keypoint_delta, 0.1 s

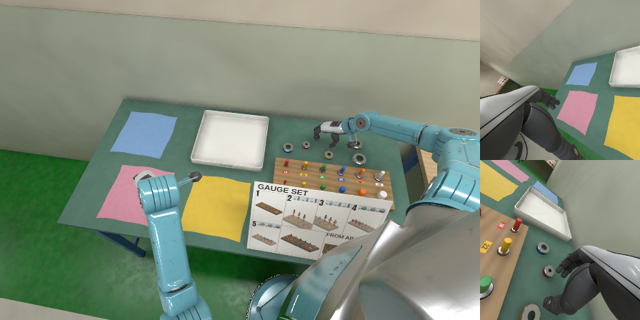R 345 903 635, 1 100 -1, -78 1 63, 50, tips 15 14 124, 21 79 125, 4 79 125. L -232 643 278, 0 100 0, 75 0 -66, 96, tips 15 12 123, 21 -106 124, 4 -106 125. Base. Camera 1834, -2 86 52, 100 2 0

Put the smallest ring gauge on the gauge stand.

R465512522496501491503500512t500500500i500500500m500500500 L500500500500500500500500500 B500500500
